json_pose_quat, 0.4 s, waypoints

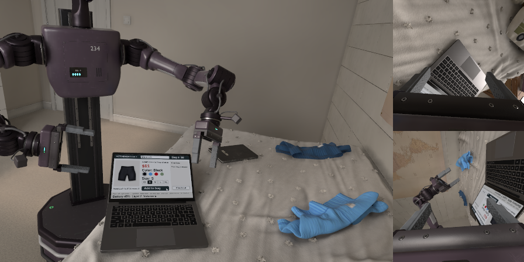R 564 -77 234, 30 94 -17, -6 -16 -99, 110. L 683 251 201, 41 -31 -86, 37 -80 47, 110. Camera 1344 -182 609, -80 48 -36, 48 87 8
{"right": {"position": [0.564, -0.077, 0.234], "rotation": [0.636, -0.756, 0.122, -0.097], "gripper": 0.110}, "left": {"position": [0.683, 0.251, 0.201], "rotation": [0.209, 0.935, 0.233, 0.166], "gripper": 0.110}}

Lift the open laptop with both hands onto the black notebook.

{"right": {"position": [0.565, -0.077, 0.144]}, "left": {"position": [0.683, 0.251, 0.109]}}
